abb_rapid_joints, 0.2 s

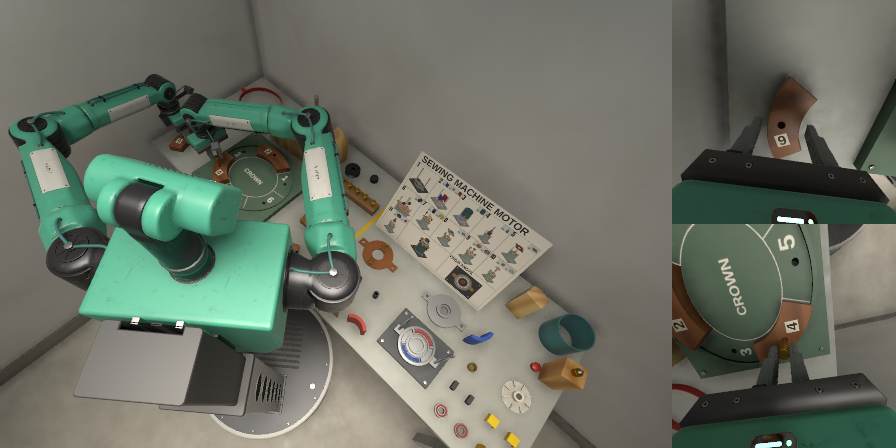R joints 93 -9 -102 69 -83 79 30, 569 186 94, 0 0 -100, -74 68 0, 16. L joints 89 43 -104 73 93 -75 -13, 702 357 39, 0 0 -100, -66 -75 0, 64. Torso joints 572. Base. Camera -146 -245 1015, 47 0 -88, 8 -100 4
T_ROB_R: MoveAbsJ [93.0,-9.1,-101.8,68.8,-82.9,79.3,29.6], vmax, fine, tool0;
T_ROB_R: g_MoveTo 16.1;
T_ROB_L: MoveAbsJ [88.9,43.5,-104.0,72.7,93.5,-75.4,-12.7], vmax, fine, tool0;
T_ROB_L: g_MoveTo 63.6;
Set_torso [572.4];
Set_base [0.0,0.0,0.0];

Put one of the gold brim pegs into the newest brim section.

T_ROB_R: MoveAbsJ [92.6,-9.1,-102.1,68.8,-83.2,78.9,29.6], vmax, fine, tool0;
T_ROB_R: g_MoveTo 0.0;
T_ROB_L: MoveAbsJ [88.4,43.3,-104.0,72.5,93.3,-75.0,-12.7], vmax, fine, tool0;
Set_base [-0.1,0.1,0.0];
